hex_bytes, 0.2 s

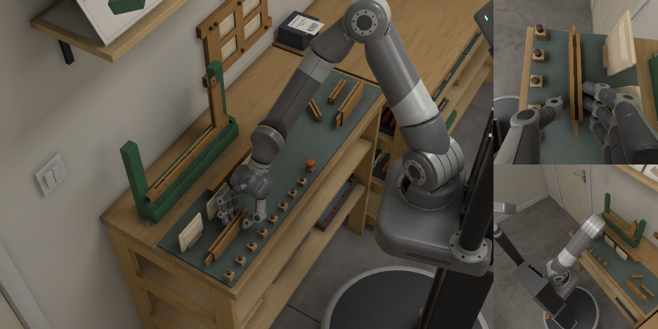R -94 1459 1093, -35 88 -31, -80 -11 59, 18, tips 0 -23 176, 30 19 178, 0 19 178, -30 19 180. Base. Camera 1505, -4 75 66, 100 5 0

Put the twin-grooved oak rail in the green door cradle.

800800800800800800FFF8008FC79280077F7D280077A7D48007917C0800800800
